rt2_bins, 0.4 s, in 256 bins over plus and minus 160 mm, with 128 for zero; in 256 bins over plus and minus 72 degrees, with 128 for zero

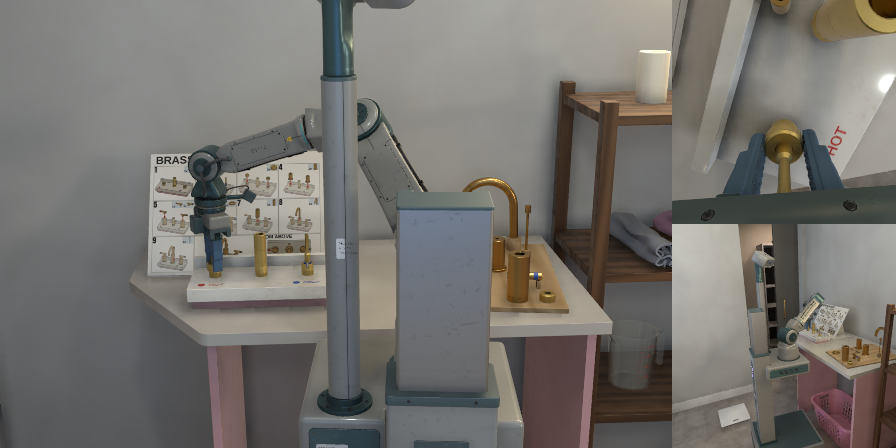R 425 472 81, 0 0 -100, -85 -52 0, 32. Base. Camera -1300 52 706, 95 8 -29, 8 -100 -2

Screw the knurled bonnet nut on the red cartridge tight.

0 128 128 128 128 127 116 203 128 128 128
